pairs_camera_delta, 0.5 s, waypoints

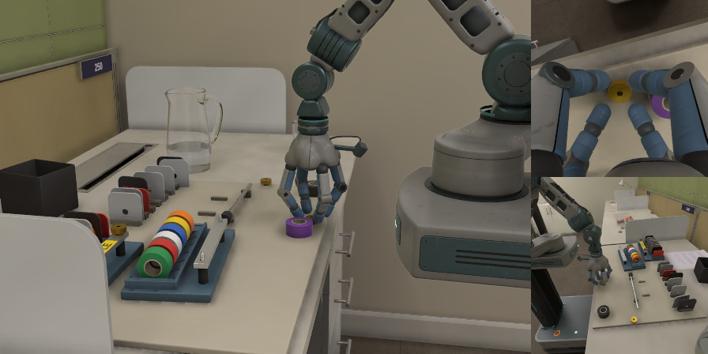R 94 66 1308, 1 96 28, -95 10 -30, 36, tips 0 -27 158, 27 0 158, 0 27 158, -28 0 157. Base. Camera 480, -1 -96 -29

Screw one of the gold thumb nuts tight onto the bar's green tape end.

position x=+0 y=+9 z=+3 rotation rx=+0.1 ry=+0.0 rz=+0.1 grip=-3 thumb thumb_x=+0 thumb_y=+3 thumb_z=+0 index index_x=-3 index_y=+0 index_z=+0 middle middle_x=+0 middle_y=-2 middle_z=+0 ring ring_x=+2 ring_y=+0 ring_z=+0
